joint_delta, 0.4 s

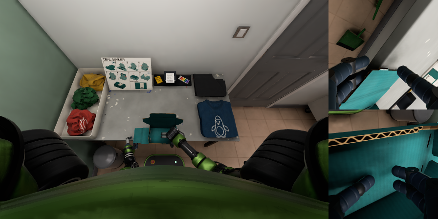R joints -40 -13 83 -16 -70 -41, 325 -7 29, 19 48 -85, -6 87 48, 25, tips 0 -21 145, 12 21 147, -12 21 146. L joints -38 -28 61 -114 -66 -9, 288 255 10, 71 1 -70, 60 51 62, 40, tips 0 29 146, 12 -28 147, -12 -28 147. Torso joints 838. Base. Head 0 65. Camera 90 3 1022, 43 0 -90, 0 -100 0

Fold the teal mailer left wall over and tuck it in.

R502502489498506499521t500479503i500500500m500500500 L699426667372657464499t500500500i500500500m500501499 B500500500 E500499
